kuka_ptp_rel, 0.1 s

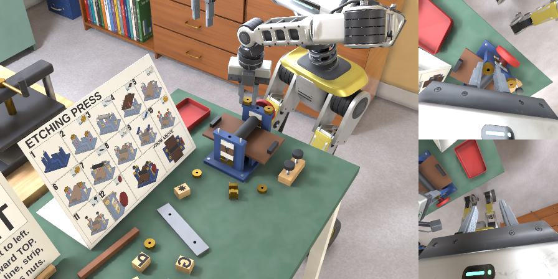R joints 131 49 -102 118 -57 95 -112, 335 -175 1122, 0 0 -100, -1 -100 0, 48. L joints 118 20 -116 113 -70 67 121, 359 44 970, 0 0 -100, -62 79 0, 24. Torso joints 407. Base. Camera 1111 743 1761, -48 -55 -68, -75 66 0

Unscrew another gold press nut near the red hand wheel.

L: PTP_REL {A1 1.58, A2 -0.85, A3 -1.69, A4 -0.02, A5 1.44, A6 -1.60, A7 12.06}
L: GRIP(0.0)
